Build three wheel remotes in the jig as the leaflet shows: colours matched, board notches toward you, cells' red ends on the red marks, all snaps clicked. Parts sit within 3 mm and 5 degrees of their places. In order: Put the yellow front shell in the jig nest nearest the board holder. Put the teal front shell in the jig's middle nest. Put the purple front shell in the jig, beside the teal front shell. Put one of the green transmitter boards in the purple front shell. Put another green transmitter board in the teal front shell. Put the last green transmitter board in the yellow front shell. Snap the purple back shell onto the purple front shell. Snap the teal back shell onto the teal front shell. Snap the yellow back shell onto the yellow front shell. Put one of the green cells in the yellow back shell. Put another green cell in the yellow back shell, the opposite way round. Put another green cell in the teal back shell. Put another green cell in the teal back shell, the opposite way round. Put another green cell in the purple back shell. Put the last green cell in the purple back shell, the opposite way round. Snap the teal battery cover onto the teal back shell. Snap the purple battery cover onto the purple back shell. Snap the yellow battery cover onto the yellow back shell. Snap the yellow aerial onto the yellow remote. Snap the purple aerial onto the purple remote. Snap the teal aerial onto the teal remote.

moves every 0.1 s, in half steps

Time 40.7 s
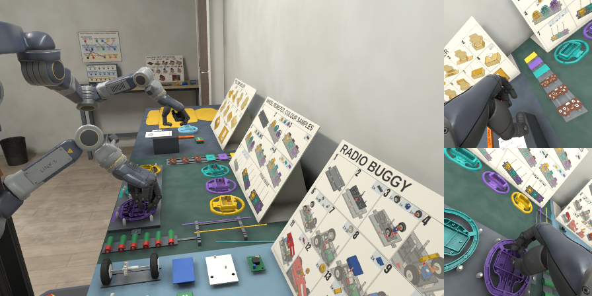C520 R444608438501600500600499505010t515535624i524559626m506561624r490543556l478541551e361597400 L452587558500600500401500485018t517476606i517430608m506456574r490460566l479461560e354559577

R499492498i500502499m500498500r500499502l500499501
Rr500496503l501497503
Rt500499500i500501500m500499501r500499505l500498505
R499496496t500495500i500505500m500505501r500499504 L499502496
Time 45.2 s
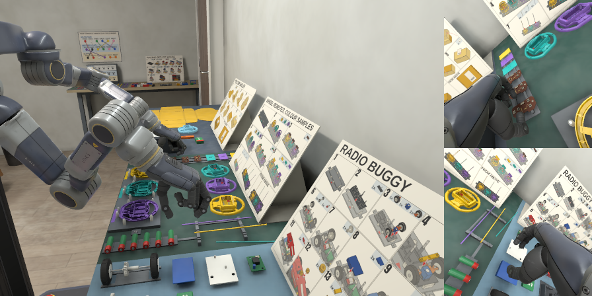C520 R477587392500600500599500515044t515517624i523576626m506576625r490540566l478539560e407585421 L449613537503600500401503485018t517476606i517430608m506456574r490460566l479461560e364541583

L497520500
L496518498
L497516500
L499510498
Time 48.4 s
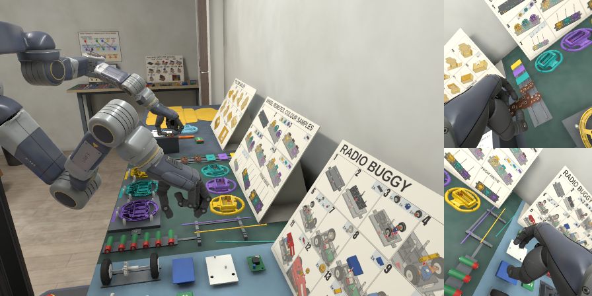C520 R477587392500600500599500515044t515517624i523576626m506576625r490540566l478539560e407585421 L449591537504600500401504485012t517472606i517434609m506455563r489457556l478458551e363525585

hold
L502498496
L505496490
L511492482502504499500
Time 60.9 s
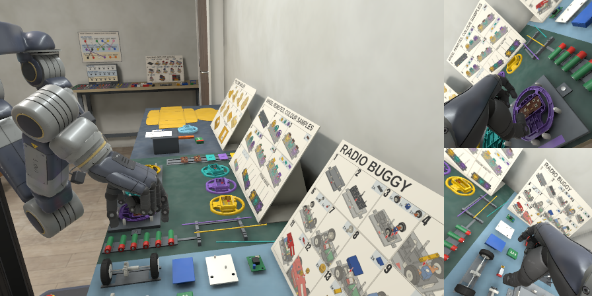C520 R460577371500600500599500516049t515503624i515590626m506544574r490540566l478539560e406587396 L440606440515597518402517489019t517477607i517430608m506456566r490458558l478459553e388587500

Rt501513483i501489483 L515478576497498503500t500499500m500500506r500501506l501501503
Ri501490485 L517492594495498504500m500500506r500500504
Ri500497492 L519498599494500502500r500499503l500500502
Rt499501499i499500500 L519500599494500502500r500500502
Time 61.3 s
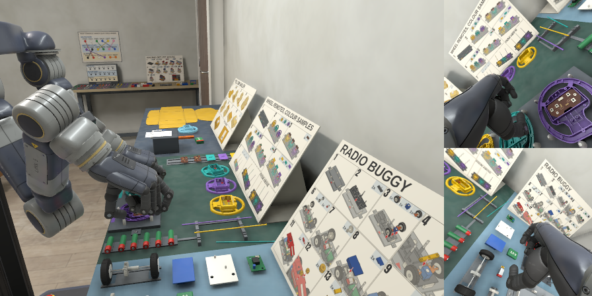C520 R461577371500600500599500516030t516516608i516577608m506544574r490540566l478539560e406587396 L444604459512598515402514488018t517477607i517430608m506456573r490459563l478460556e381592512

Rt500509498i501492498m500500498r500500498l501501498 L521500598495498504500m500500501r500500502
R498498501t500503500i501497499m500500499r499500500l501500500 L522498600497498503500l500500501
Rt501511497i502489496m500500498r500500498l500500498 L522498600496500501500r500500501
Rt500496499i499504500m500500501r500500501l500500501 L519500599494500502500l501500501
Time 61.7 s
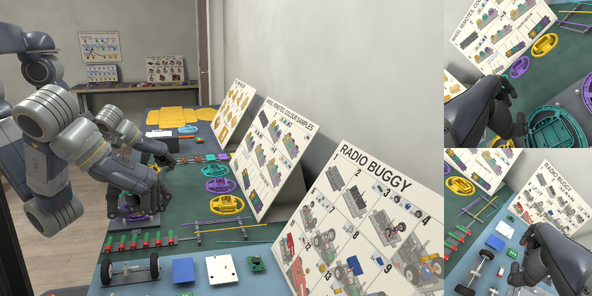C520 R461577371500600500599500516021t516522607i517572607m506544573r490540565l479539559e406587396 L449604480510599511402511487018t517476607i517430608m506456574r490459565l478460558e368596518

Rt500495500i499505501l500500501 L519500599494500502500
L522498600496500501500
L522498600497498503500l500501501
L519500599495498504500
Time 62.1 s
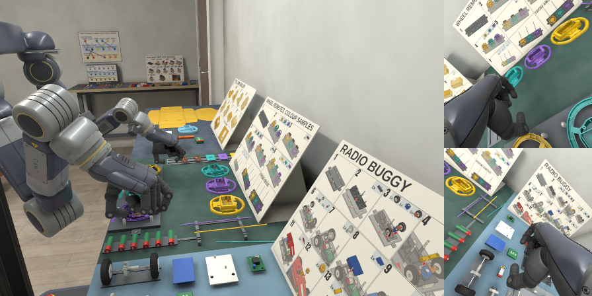C520 R461577371500600500599500516028t516517607i516576608m506544574r490540566l479539560e406587396 L454604501508599507401509486018t517476607i517430608m506456574r490460566l479460559e363597519

L519500599494500502500
L519500599494500502500e511494525
L521500598494498502500
L520508594497498503500
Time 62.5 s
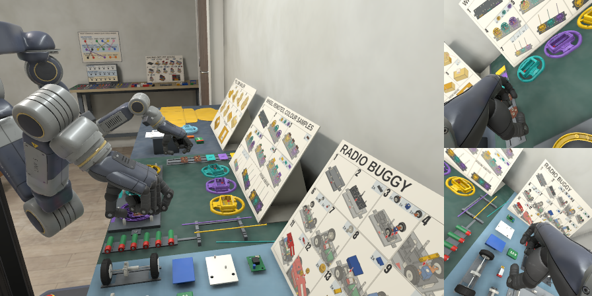C520 R461577371500600500599500516028t516517607i516576608m506544574r490540566l479539560e406587396 L459604523505600503401506485018t517476607i517430608m506456574r490460566l478461560e364596523

L517522585497500503500
L513528568496500501500
L508528543
L502520524
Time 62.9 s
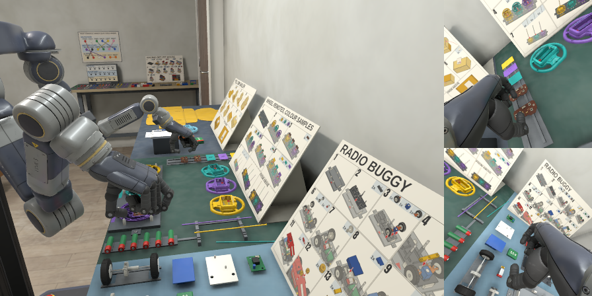C520 R461577371500600500599500516028t516517607i516576608m506544574r490540566l479539560e406587396 L462609537504600500401504485018t517476607i517430608m506456574r490460566l478461560e366595526

hold
L498500501
hold
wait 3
L499500498
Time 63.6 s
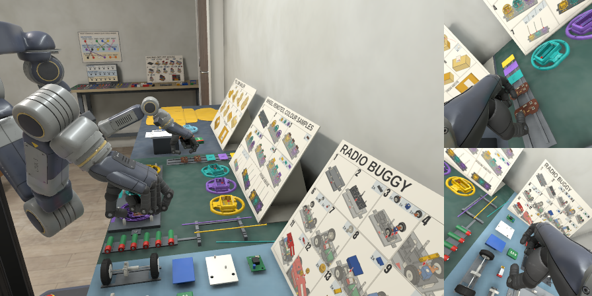C520 R461577371500600500599500516028t516517607i516576608m506544574r490540566l479539560e406587396 L462611539504600500401504485018t517476607i517430608m506456574r490460566l478461560e365595526

hold
hold
hold
L493510498
L490522498
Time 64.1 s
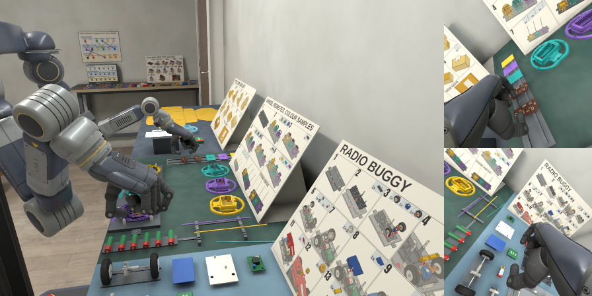C520 R461577371500600500599500516028t516517607i516576608m506544574r490540566l479539560e406587396 L462612538504600500401504485018t517476607i517430608m506456574r490460566l478461560e365595526

L490524498501498502500
L493522501
L497518500500500500500
L497516500
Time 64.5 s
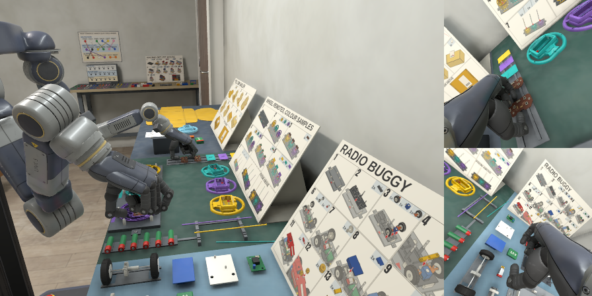C520 R461577371500600500599500516028t516517607i516576608m506544574r490540566l479539560e406587396 L461617538503600501401503484018t517476607i517430608m506456574r490460566l478461560e362596524

L497510500
hold
hold
Lt500496500i500505500
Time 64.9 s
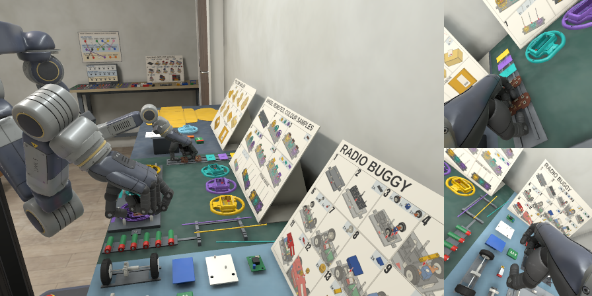C520 R460577371500600500599500516028t516517607i516576608m506544574r490540566l479539560e406587396 L460618538503600501401503484018t517476607i517430608m506456574r490460566l478461560e362596523

Lt500495500
Li500506500
Lt500500499i500502499
Lt501498498i501504497m500500499r500500499l501500499
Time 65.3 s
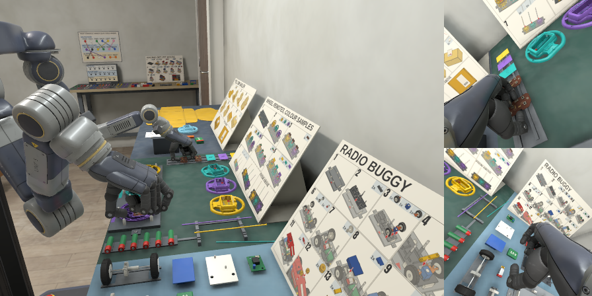C520 R461577371500600500599500516028t516517607i516576608m506544574r490540566l479539560e406587396 L460618538503600501401503484014t517474607i517434608m506456574r490460566l478461560e362596523

Lt501495497i501506496m500500497r500500497l501500497
Lt500493498i501506497
Lt500493498i501507498m500500497r500500497l501500497
Lm500500497r500500497l501499497
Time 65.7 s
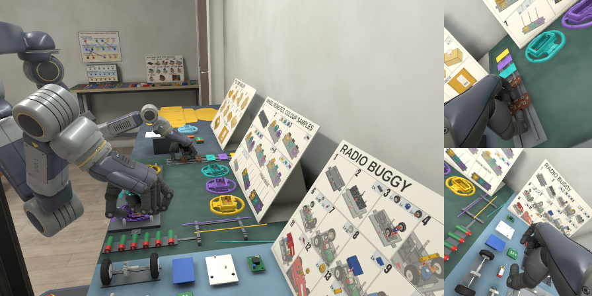C520 R461577371500600500599500516028t516517607i516576608m506544574r490540566l479539560e406587396 L460618538503600501401503484012t517473606i517435607m506456570r490460562l479461556e362596523

Lm500500497
Lm500500497r500500497l500500498
L498498501m500500497l500500498
L498490501m500500497r500499497l500500498
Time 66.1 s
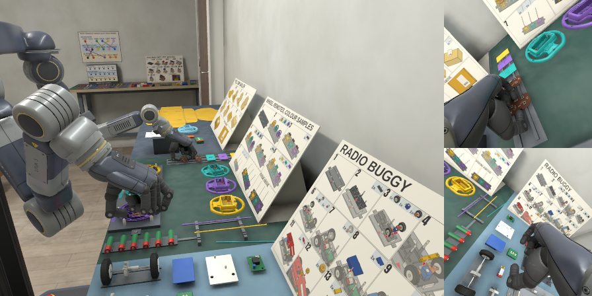C520 R461577371500600500599500516028t516517607i516576608m506544574r490540566l479539560e406587396 L460618538503600501401503484012t517472606i517435608m506456566r490460559l479460553e362596523

L497478500
L498466494m500500497l500499499
L493458485m500499498r500499498l500499499
L482462457503500500500
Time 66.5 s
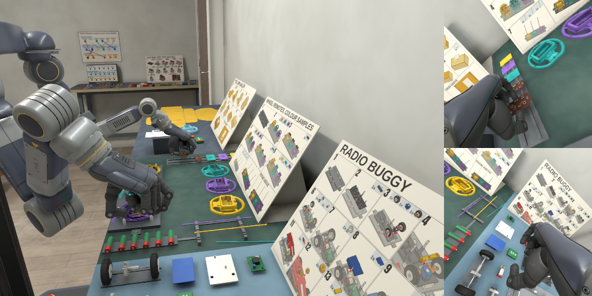C520 R461577371500600500599500516028t516517607i516576608m506544574r490540566l479539560e406587396 L460610536503600501401504484012t517472606i517435608m506456563r490458557l479459552e363596524

L470470428506500498500
L465484409507500496500r499498499l500499499
L461494402507500496500
L460500400506500498500
